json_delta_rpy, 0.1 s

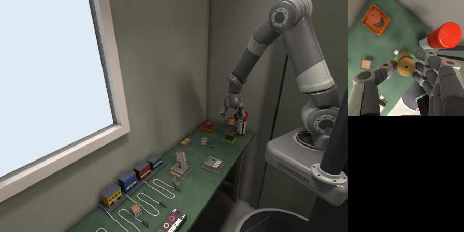R 536 -34 829, 23 -19 -96, -54 -84 4, 40, tips 0 -32 176, 30 29 178, 0 31 178, -30 28 178. Camera -240 778 1361, 80 -42 -42, -48 -87 -5

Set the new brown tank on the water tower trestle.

{"arm": {"position": {"x": -0.3, "y": 0.9, "z": -2.9}, "grip": 0.16, "middle": {"middle_x": 0.0, "middle_y": 0.9, "middle_z": 0.5}}}
